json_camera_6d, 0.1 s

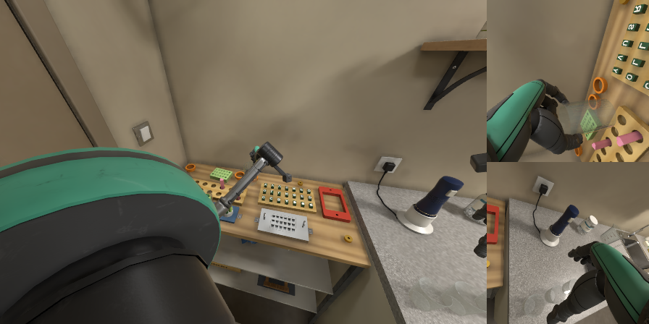R 493 145 334, 0 82 57, 78 -36 52, 96, tips 15 -12 123, 21 106 124, 4 106 125, -13 107 122, -28 104 102. L 36 24 707, -55 46 70, -49 51 -71, 35, tips 15 -13 124, 16 -80 125, 6 -45 63, -10 -42 56, -22 -41 51. Base. Head 51 34. Camera 612, -1 -82 -57
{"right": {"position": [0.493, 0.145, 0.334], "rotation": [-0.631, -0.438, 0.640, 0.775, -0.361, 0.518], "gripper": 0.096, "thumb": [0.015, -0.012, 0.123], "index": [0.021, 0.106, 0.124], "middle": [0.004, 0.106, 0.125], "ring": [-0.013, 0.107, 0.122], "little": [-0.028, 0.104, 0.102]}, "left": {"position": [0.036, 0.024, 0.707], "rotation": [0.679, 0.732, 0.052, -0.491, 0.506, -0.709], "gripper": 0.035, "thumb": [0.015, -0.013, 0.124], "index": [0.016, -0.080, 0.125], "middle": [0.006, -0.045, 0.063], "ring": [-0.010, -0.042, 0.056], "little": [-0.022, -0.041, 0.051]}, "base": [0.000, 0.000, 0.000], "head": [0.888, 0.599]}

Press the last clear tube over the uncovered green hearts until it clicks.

{"right": {"position": [0.493, 0.145, 0.334], "rotation": [-0.631, -0.437, 0.641, 0.776, -0.362, 0.517], "gripper": 0.096, "thumb": [0.015, -0.012, 0.123], "index": [0.021, 0.106, 0.124], "middle": [0.004, 0.106, 0.125], "ring": [-0.013, 0.107, 0.122], "little": [-0.028, 0.104, 0.102]}, "left": {"position": [-0.010, 0.049, 0.672], "rotation": [0.739, 0.651, 0.176, -0.291, 0.544, -0.787], "gripper": 0.019, "thumb": [0.017, -0.043, 0.118], "index": [0.018, -0.051, 0.119], "middle": [0.006, -0.045, 0.062], "ring": [-0.010, -0.043, 0.056], "little": [-0.021, -0.041, 0.051]}, "base": [0.000, 0.000, 0.000], "head": [0.886, 0.600]}
